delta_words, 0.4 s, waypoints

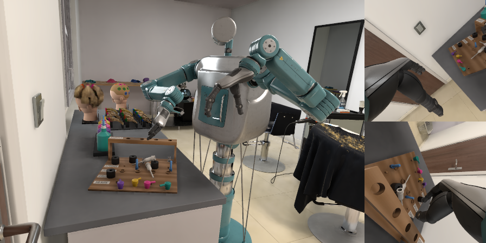R -128 326 1032, -58 81 8, 1 11 -99, 18, tips 15 24 124, 15 70 125, 6 44 74. L 139 138 723, 0 100 0, 93 0 36, 96, tips 15 12 123, 21 -106 124, 4 -106 125. Base. Camera 476, 1 24 97, 100 -6 0

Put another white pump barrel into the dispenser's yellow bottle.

R right 27 down 59 near 19 tipaway 2 ccw 3 tipleft 7 open 1t500500500i500501501m500501500 L right 0 tipaway 0
